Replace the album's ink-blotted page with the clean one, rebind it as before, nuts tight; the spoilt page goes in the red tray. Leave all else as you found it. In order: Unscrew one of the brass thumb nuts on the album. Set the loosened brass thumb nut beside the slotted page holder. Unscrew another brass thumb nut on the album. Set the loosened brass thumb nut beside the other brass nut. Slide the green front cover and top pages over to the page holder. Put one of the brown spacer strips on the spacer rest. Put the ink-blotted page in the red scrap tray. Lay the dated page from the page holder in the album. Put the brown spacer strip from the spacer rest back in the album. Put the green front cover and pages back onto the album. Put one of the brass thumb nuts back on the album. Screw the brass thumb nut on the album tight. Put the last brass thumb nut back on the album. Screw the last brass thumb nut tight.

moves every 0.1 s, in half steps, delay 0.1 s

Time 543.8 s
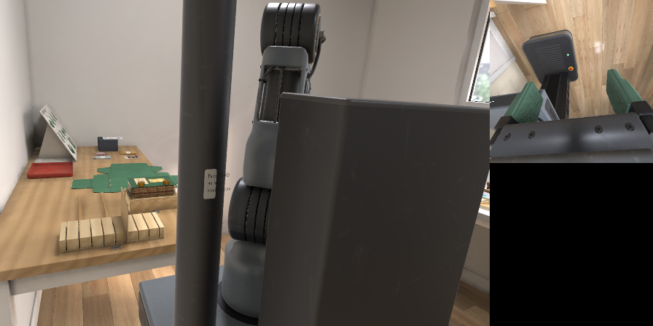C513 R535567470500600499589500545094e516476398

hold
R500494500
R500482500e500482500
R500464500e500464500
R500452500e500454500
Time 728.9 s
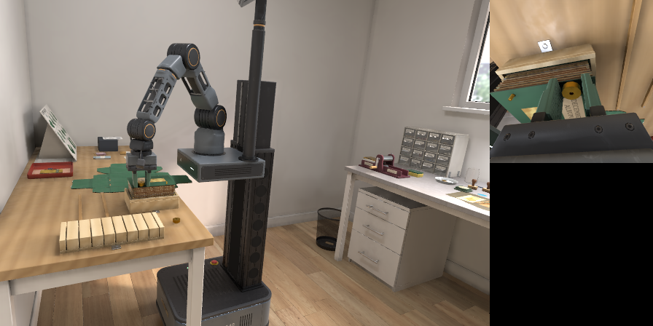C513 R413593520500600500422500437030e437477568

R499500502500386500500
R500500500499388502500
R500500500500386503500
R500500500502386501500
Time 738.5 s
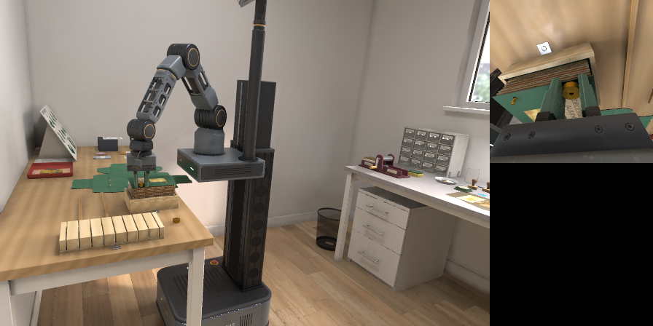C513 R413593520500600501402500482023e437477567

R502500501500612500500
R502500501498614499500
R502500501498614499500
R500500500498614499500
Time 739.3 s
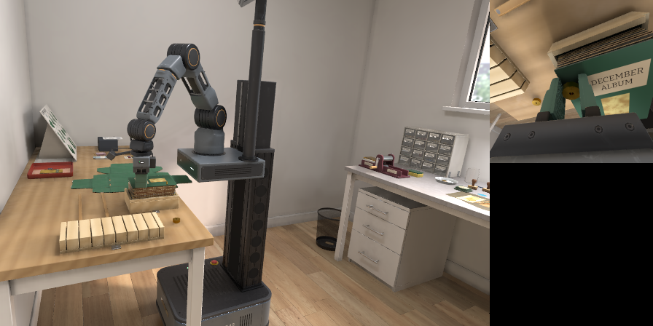C513 R413593520500600500490500599023e437477567

R500500500498616499500
R499500502500616500500
R499500502500616500500
R502500501500614500500
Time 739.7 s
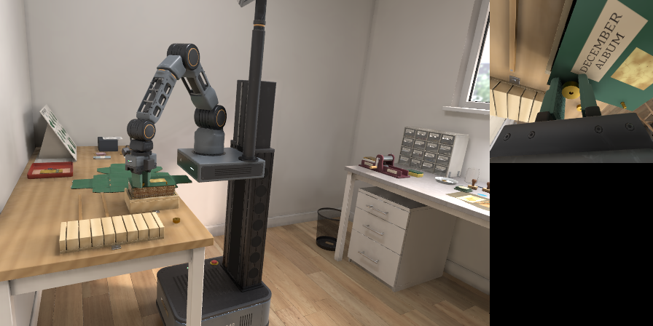C513 R413593520500600500566500575024e437477567

R502500501500616500500
R502500501500616500500
R502500501498606499500
R502500501498568499500
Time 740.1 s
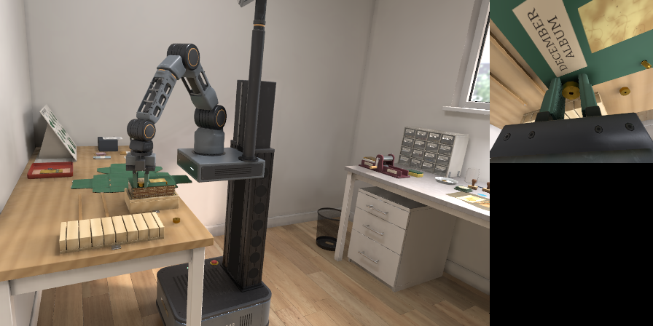C513 R413593520500600500600500502024e437477567

R502500501500528500500
hold
R500500500
R500500500500500500516
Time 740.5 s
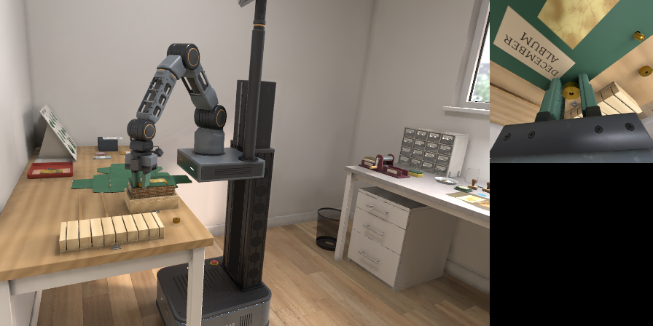C513 R413593520500600500598500482024e437477568

hold
hold
hold
hold
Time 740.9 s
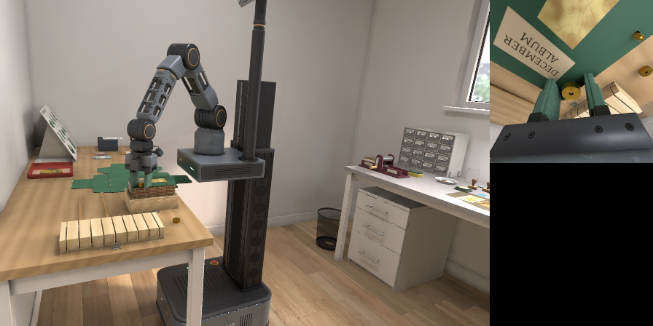C513 R413593520500600500598500482040e437477567

hold
R500498500500498500500
R500490500500488500500
R500480500500476500500
R500468500500462500500
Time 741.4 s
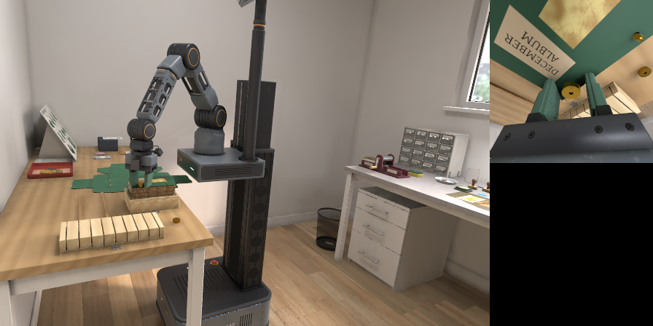C513 R413592520500600500599500487040e437476569

R503462500500448500500
R512466494500434500500
R521474488500426500500
R531486481500420500500
